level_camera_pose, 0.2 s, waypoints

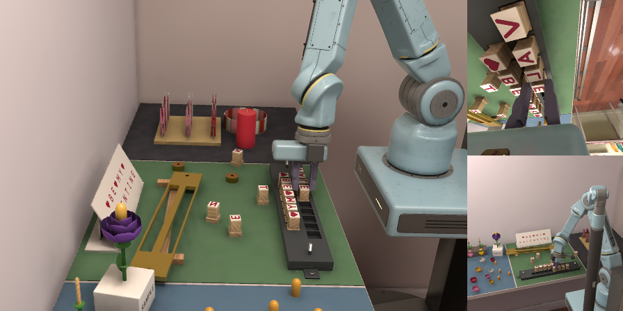R 172 491 960, 0 99 -15, 100 1 2, 22. Camera 540, 2 41 91, 100 -4 0
R543623490500599485600501502022

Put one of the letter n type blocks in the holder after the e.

R542618493500599488600500499033
